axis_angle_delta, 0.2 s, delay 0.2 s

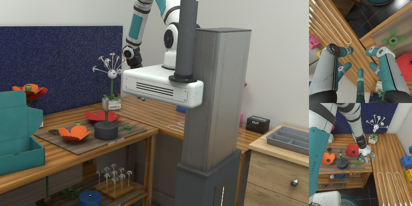R 453 -326 191, -16 -36 -92, 99 -12 -12, 56, tips 0 -42 147, 32 -10 147, 19 27 147, -19 27 147, -32 -11 147. Camera -601 1117 641, 55 -79 -26, -81 -58 6

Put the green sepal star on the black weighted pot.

position: 2.6 3.2 -3.6; rotation: 0.06 -0.35 -0.94 45.6; gripper: 3.3; thumb: 0.0 1.4 -0.3; index: -1.5 0.5 -0.6; middle: -0.9 -1.3 -0.6; ring: 0.9 -1.3 -0.6; little: 1.5 0.5 -0.6
